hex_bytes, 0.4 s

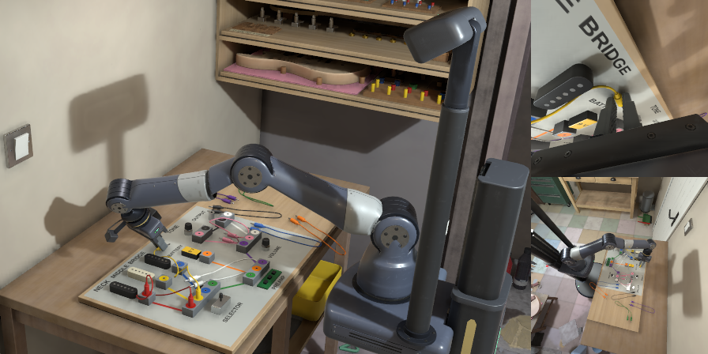R -232 999 1660, 36 84 40, -75 0 67, 12. Base. Camera 1035, 2 43 90, 100 -5 0

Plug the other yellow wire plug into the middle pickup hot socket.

79C80175D800800800FFF800800800
